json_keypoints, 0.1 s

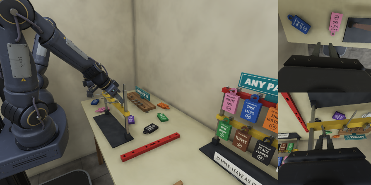R 452 -163 231, 57 4 -82, -6 100 0, 13. L 371 239 134, 0 0 -100, 0 -100 0, 28. Base. Camera 201 -821 559, 45 81 -38, 87 -49 -2
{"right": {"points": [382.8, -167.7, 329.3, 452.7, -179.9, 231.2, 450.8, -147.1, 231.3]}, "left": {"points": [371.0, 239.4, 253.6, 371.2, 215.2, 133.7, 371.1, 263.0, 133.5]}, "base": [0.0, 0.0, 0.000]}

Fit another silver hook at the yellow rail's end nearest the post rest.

{"right": {"points": [382.9, -167.1, 327.7, 452.4, -172.9, 229.6, 451.3, -152.9, 229.6]}, "left": {"points": [370.9, 239.5, 253.6, 371.1, 215.2, 133.7, 371.0, 263.0, 133.6]}}
